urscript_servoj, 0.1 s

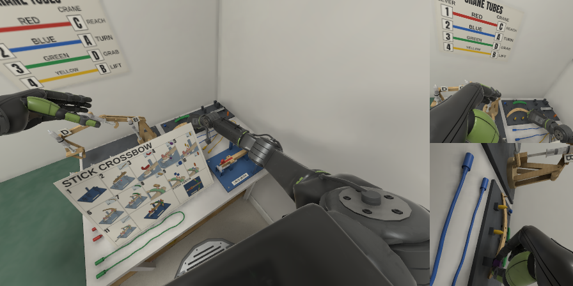R joints 53 19 -48 47 51 -28 -65, 734 -196 43, 63 -32 -70, 44 90 -1, 3, tips 15 33 124, 16 57 126, 7 44 74, -10 40 66, -21 39 60. L joints 55 41 -19 124 60 -87 86, 488 132 408, 19 -76 -62, -97 -25 1, 96, tips 15 12 123, 21 -106 124, 4 -106 125, -13 -107 122, -28 -104 102. Torso joints 458. Base. Head -24 49. Camera 96 -31 624, 60 -27 -75, -41 -91 0
servoj([0.9179, 0.3234, -0.8436, 0.8198, 0.8867, -0.4894, -1.1292]) # right
rq_move(247) # right
set_thumb([0.015, 0.033, 0.124]) # right
set_index([0.016, 0.057, 0.126]) # right
set_middle([0.007, 0.044, 0.074]) # right
set_ring([-0.010, 0.040, 0.066]) # right
set_little([-0.021, 0.039, 0.060]) # right
servoj([0.9616, 0.7116, -0.3388, 2.1616, 1.0548, -1.5160, 1.4980]) # left
rq_move(0) # left
set_thumb([0.015, 0.012, 0.123]) # left
set_index([0.021, -0.106, 0.124]) # left
set_middle([0.004, -0.106, 0.125]) # left
set_ring([-0.013, -0.107, 0.122]) # left
set_little([-0.028, -0.104, 0.102]) # left
set_torso([0.458])
set_base([0.000, 0.000, 0.0000])
set_head([-0.4210, 0.8502])

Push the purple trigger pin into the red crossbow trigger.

rq_move(255) # right
set_thumb([0.017, 0.044, 0.121]) # right
set_index([0.019, 0.041, 0.121]) # right
set_middle([0.007, 0.044, 0.072]) # right
set_ring([-0.010, 0.040, 0.063]) # right
set_little([-0.020, 0.039, 0.057]) # right
set_base([0.000, 0.000, -0.0002])
